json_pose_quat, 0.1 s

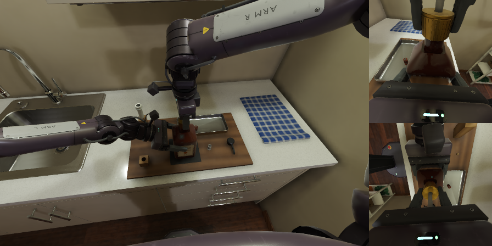R 479 -52 207, 0 0 -100, 100 5 0, 38. L 479 -43 103, 0 -89 -45, -100 0 0, 88. Base. Camera 134 -9 610, 64 -8 -76, -12 -99 0
{"right": {"position": [0.479, -0.052, 0.207], "rotation": [0.002, 0.690, 0.724, -0.001], "gripper": 0.038}, "left": {"position": [0.479, -0.043, 0.103], "rotation": [0.370, 0.603, -0.602, 0.371], "gripper": 0.088}, "base": [0.000, 0.000, 0.000]}

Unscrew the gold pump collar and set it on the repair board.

{"right": {"position": [0.478, -0.051, 0.206], "rotation": [-0.001, 0.494, 0.869, -0.003], "gripper": 0.028}, "left": {"position": [0.479, -0.042, 0.103], "rotation": [0.369, 0.602, -0.602, 0.372], "gripper": 0.076}}
